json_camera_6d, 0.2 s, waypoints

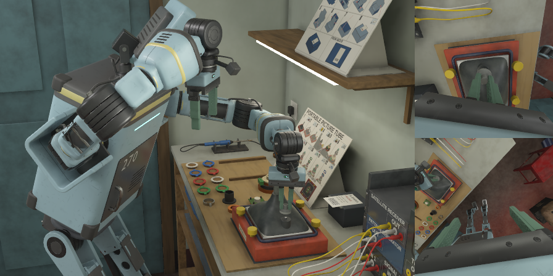R -7 -52 1312, 2 94 34, -34 33 -88, 110. L 246 211 1647, 1 94 33, -99 -4 13, 14. Base. Camera 926, -2 -94 -34
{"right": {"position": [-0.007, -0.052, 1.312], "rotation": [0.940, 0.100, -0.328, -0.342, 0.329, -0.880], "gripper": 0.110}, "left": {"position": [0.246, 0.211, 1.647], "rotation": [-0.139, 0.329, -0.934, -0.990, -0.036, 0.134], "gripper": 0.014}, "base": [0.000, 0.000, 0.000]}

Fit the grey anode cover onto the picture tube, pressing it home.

{"right": {"position": [-0.007, -0.052, 1.312], "rotation": [0.939, 0.100, -0.328, -0.342, 0.329, -0.880], "gripper": 0.110}, "left": {"position": [0.246, 0.220, 1.650], "rotation": [-0.141, 0.328, -0.934, -0.990, -0.037, 0.137], "gripper": 0.000}, "base": [0.000, 0.000, 0.000]}
